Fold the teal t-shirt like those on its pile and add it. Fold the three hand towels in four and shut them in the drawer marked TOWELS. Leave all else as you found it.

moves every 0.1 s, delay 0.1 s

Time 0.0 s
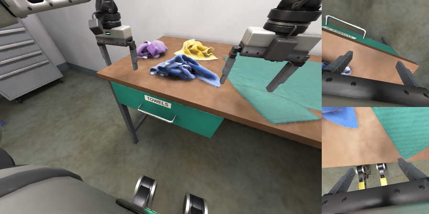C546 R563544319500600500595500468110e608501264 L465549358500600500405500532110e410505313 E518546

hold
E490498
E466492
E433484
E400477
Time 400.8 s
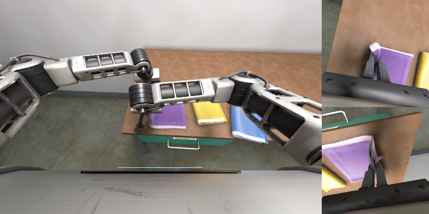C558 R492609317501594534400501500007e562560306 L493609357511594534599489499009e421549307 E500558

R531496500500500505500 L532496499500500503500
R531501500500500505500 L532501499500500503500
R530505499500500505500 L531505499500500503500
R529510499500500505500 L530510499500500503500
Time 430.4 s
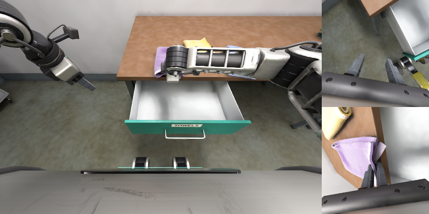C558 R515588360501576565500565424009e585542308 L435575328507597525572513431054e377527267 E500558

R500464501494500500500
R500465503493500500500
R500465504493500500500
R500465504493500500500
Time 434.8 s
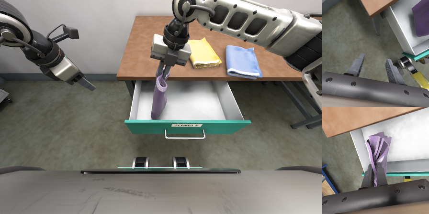C558 R503572333473596500596527499008e585531309 L435575328507597525572513431054e377527267 E500558

hold
hold
hold
hold
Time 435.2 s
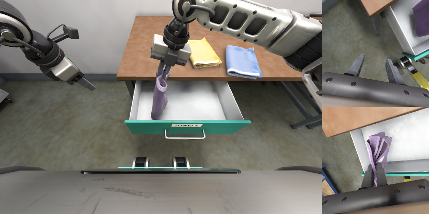C558 R503572333473596500596527500008e585531309 L435575328507597525572513431054e377527267 E500558

hold
hold
hold
hold
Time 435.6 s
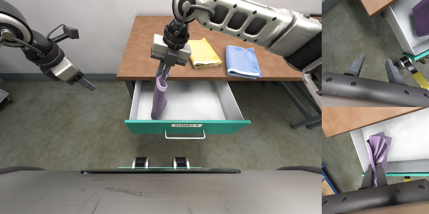C558 R503572333473596500596527500008e585531309 L435575328507597525572513431054e377527267 E500558

hold
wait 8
R494499500501496503500
R488498500502493505500
R484498500503491505500
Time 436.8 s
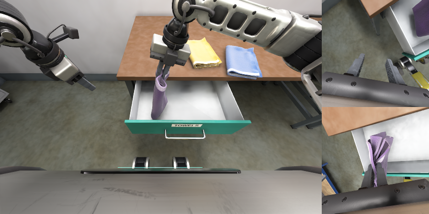C558 R501572333471596500596529503008e585531309 L435575328507597525572513431054e377527267 E500558

R484499500504491505500
R489501499503493505500
R499505500502495505500
R518513500501497505500
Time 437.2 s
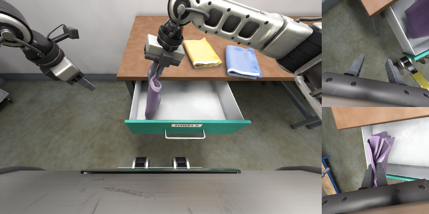C558 R496572333464593501592535514008e583533310 L435575328507597525572513431054e377527267 E500558

R535521500500499505500
R545530500499501503500
R547537500499503501500
R546542500498504499500
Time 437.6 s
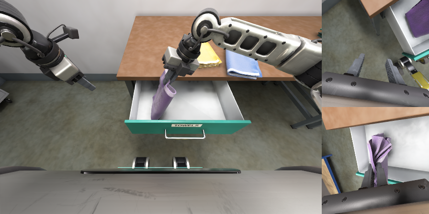C558 R511582333459591501590540514008e596539303 L435575328507597525572513431054e377527267 E500558

R546544500498504499500
R545545500498504500500
R543544500498504500500e523508475
R541543500498504499500
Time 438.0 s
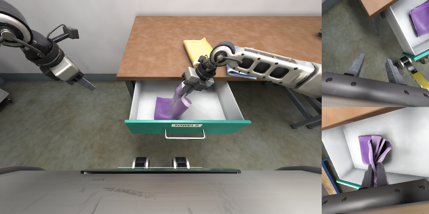C558 R530601333460592500591540508008e609546291 L435575328507597525572513431054e377527267 E500558

R538541500498505499500
R534539499498505499500
R530535500499504499500
R526530500499503499500
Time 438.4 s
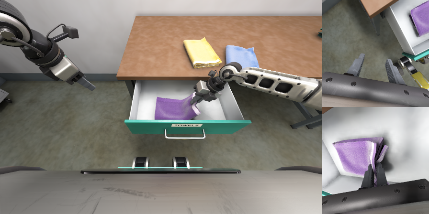C558 R546618333461592500592539501008e615549282 L435575328507597525572513431054e377527267 E500558

R521525500
R516518500500501499500
R511513501
R506507500
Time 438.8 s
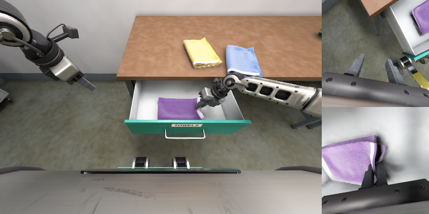C558 R554628332462592501592538499008e616551279 L435575328507597525572513431054e377527267 E500558

hold
hold
R500500500499501499500
hold
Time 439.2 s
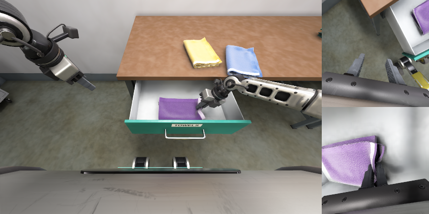C558 R555629332462592501592538499008e616552278 L435575328507597525572513431054e377527267 E500558

hold
R503501501500500499516
R507501501501500498531
R510499500500500496500
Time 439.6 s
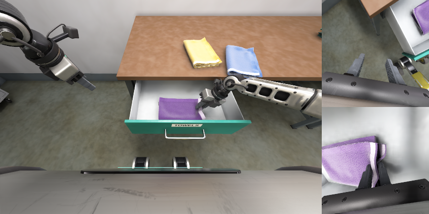C558 R556629333463593500593537499032e616552279 L435575328507597525572513431054e377527267 E500558

R510496500500500495513
R509494500500500493500
R508494500500500492500
R506496500
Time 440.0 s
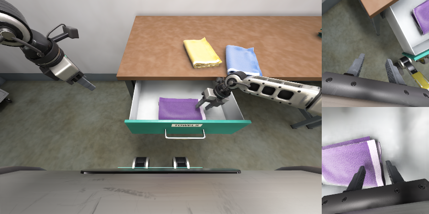C558 R560628333471596501596529499052e617550278 L435575328507597525572513431054e377527267 E500558

hold
hold
hold
R499490499500500497500
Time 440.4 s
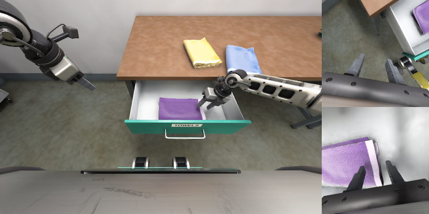C558 R561627333474597501597526499052e617549279 L435575328507597525572513431054e377527267 E500558

R499479499500500494503
R500467500500500492500
R500460500499502491500
R500454501499507492500
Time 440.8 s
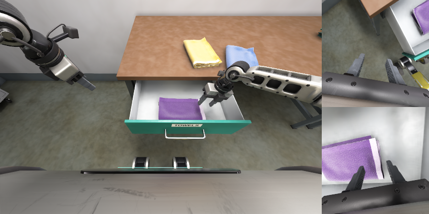C558 R561617332483598501598517499055e618546280 L435575328507597525572513431054e377527267 E500558

R500451502500512494500
R501449504500514495500e501479505
R501452505500515495500
R501460506500515496500
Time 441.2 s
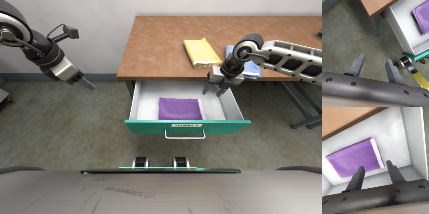C558 R561596334492600503598508481055e618539282 L435575328507597525572513431054e377527267 E500558

R501470506500515497500
R501479509501516498500
R500485513501517500500
R500488516501517501500
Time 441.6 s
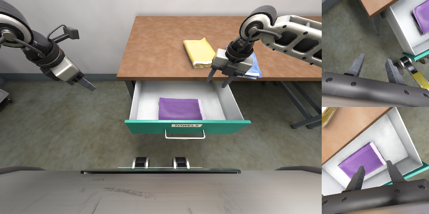C558 R562584337497600505591505459055e617534285 L435575328507597525572513431054e377527267 E500558

R501489518502517501500
R501490520502517500500
R502491522501518500500
R502492524502518501500
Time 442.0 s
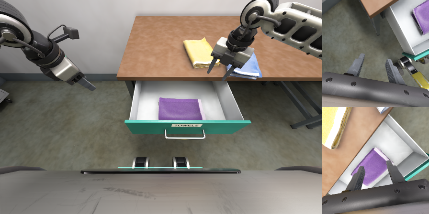C558 R562579345498600507578506437055e614533289 L435575328507597525572513431054e377527267 E500558

R502493525502517501500
R502495525502517501500
R502497525502517500500
R502498525502518501500
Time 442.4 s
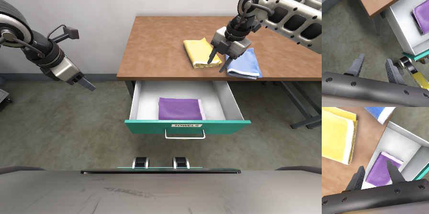C558 R563577355499599510559509420055e609532293 L435575328507597525572513431054e377527267 E500558

R503499525502518501500
R504502525502517502500
R504506525502517503500
R504510526502517504500
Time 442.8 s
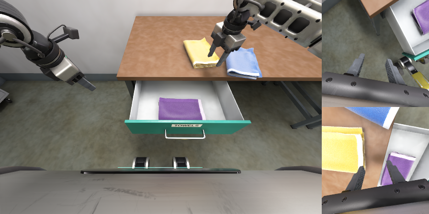C558 R565577366499599513536512407055e604531298 L435575328507597525572513431054e377527267 E500558

R503512526502516503500
R502515523501512502500
R501517519501508502500
R501518514501504501500
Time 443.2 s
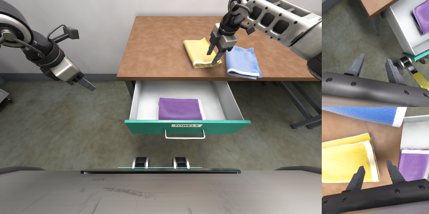C558 R566583376498599514515515402055e598533302 L435575328507597525572513431054e377527267 E500558

R500517510
R499511506
R500504502
hold
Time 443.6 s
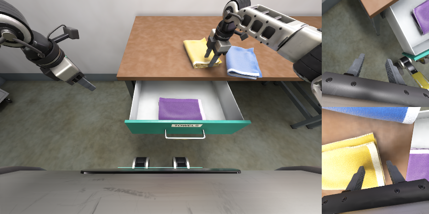C558 R566588380498599515513515402055e594536304 L435575328507597525572513431054e377527267 E500558

hold
hold
R500501500500501500500
hold
R500502500
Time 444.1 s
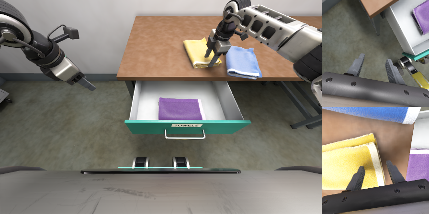C558 R566588380498599516512516402055e594536304 L435575328507597525572513431054e377527267 E500558

hold
R500502500
hold
R500502500
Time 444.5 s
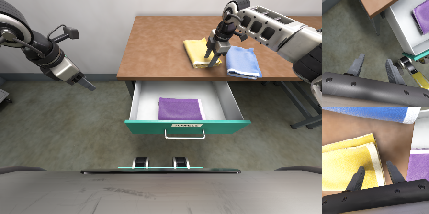C558 R566589380498599515512516402055e594536304 L435575328507597525572513431054e377527267 E500558

R500502500
R500503500
R499503498
R497503490500501500500
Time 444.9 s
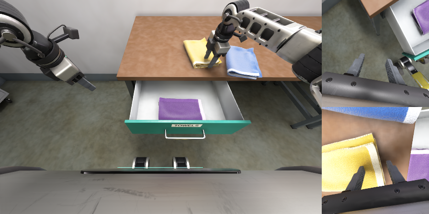C558 R566590380498599515512516402055e594537304 L435575328507597525572513431054e377527267 E500558

R495503481500502500500
R493503477500503500500
R493502476500503500500
R493501476500503500500
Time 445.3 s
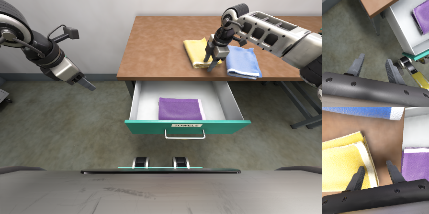C558 R564591374498599516510516402055e599538301 L435575328507597525572513431054e377527267 E500558

R493502476499503500500
R493502476499503500500
R493502476500503500500
R493501475500503500500
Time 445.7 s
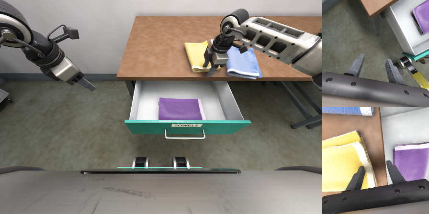C558 R561592363499599516505516401055e604539297 L435575328507597525572513431054e377527267 E500558

R493502477500502500500
R496503486505501501500
R499504496512500501500
R500504500515500501500
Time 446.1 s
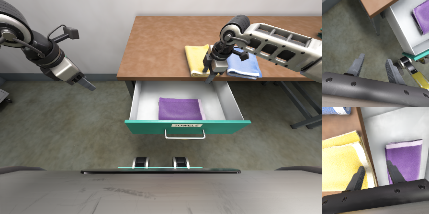C558 R558593355500598520502520402055e609540293 L435575328507597525572513431054e377527267 E500558

R500503501515500500500
R500503502515500500500
R500502502515500501500
R500502502515500501500
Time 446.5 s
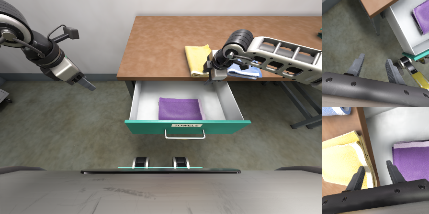C558 R558594355499591541502541409055e614541287 L435575328507597525572513431054e377527267 E500558

R500502502515500500500
R500502502516500500500
R500502502515500501500
R500501501509500501500
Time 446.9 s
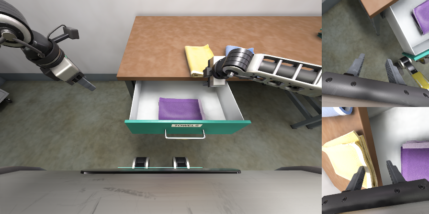C558 R558595356499579561502561421055e617544281 L435575328507597525572513431054e377527267 E500558

hold
hold
hold
R500497503
R500494507499499499500
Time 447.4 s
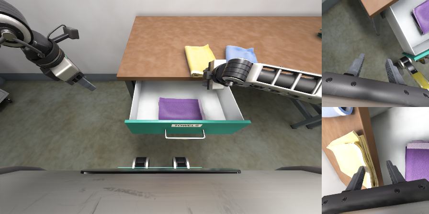C558 R558595356498574567501567426055e618545279 L435575328507597525572513431054e377527267 E500558

R500495511
R500499513
R500504510
R500507506
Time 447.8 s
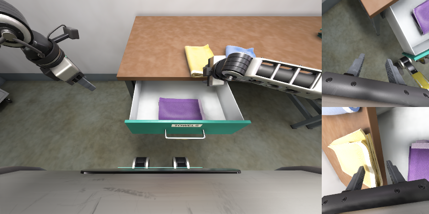C558 R558593360498575566502566425055e617545281 L435575328507597525572513431054e377527267 E500558

R500508502
R500507500
R500505496
R500503493
